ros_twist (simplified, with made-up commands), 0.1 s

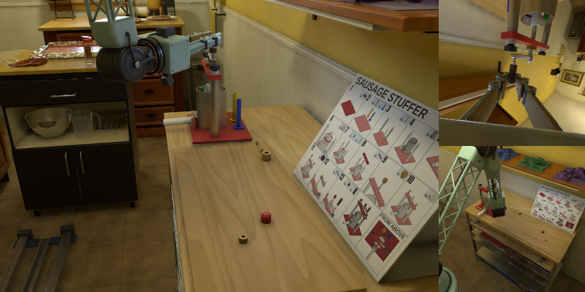R 820 226 1187, 71 71 3, -71 70 4, 23. Base. Camera 656 -946 1378, 14 90 -41, 99 -16 -1

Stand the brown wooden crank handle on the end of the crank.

twist: {linear: {x: 0.001, y: 0.006, z: -0.036}, angular: {x: 0.05, y: -0.01, z: 0.00}}
gripper: {position: 0.017}
cmd_vel: {linear: {x: 0.000, y: 0.000}, angular: {z: 0.00}}
